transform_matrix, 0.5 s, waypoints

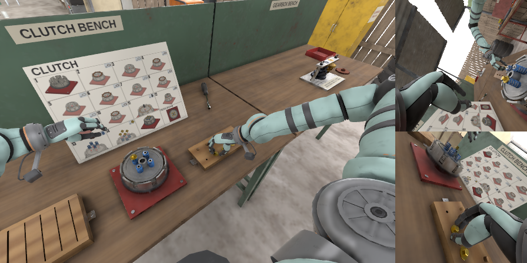R 421 -324 34, 8 6 -99, 79 61 10, 18, tips 13 24 104, 20 55 105, 5 55 105. L 538 21 195, 31 -65 -70, 11 75 -65, 5, tips 13 -27 105, 13 -52 106, 6 -37 62. Base. Head -29 41. Camera 117 -42 551, 60 -37 -71, -48 -87 5
right matrix: -0.614 0.785 0.082 0.421 0.790 0.611 0.061 -0.324 -0.002 0.102 -0.995 0.034; gripper: 0.018; thumb: 0.013 0.024 0.104; index: 0.020 0.055 0.105; middle: 0.005 0.055 0.105
left matrix: -0.946 0.111 0.306 0.538 -0.121 0.753 -0.647 0.021 -0.302 -0.649 -0.698 0.195; gripper: 0.005; thumb: 0.013 -0.027 0.105; index: 0.013 -0.052 0.106; middle: 0.006 -0.037 0.062
base: 0.000 0.000 0.000
head: -0.509 0.708

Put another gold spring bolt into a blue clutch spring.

right matrix: -0.613 0.785 0.083 0.421 0.790 0.610 0.062 -0.324 -0.002 0.103 -0.995 0.033; gripper: 0.007; thumb: 0.013 0.028 0.104; index: 0.020 0.047 0.105; middle: 0.005 0.048 0.105
left matrix: -0.946 0.110 0.306 0.539 -0.122 0.753 -0.647 0.021 -0.302 -0.649 -0.698 0.195; thumb: 0.013 -0.028 0.105; middle: 0.005 -0.037 0.062
